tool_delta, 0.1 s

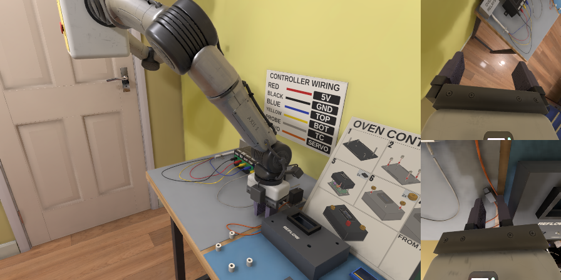R 142 438 550, 0 100 0, 64 0 -77, 25. L -36 134 1174, 39 80 -46, -54 -21 -81, 94. Base. Camera 460, 0 38 92, 100 1 0

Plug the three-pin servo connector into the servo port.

R500500506500500500500 L500500500 B500500500
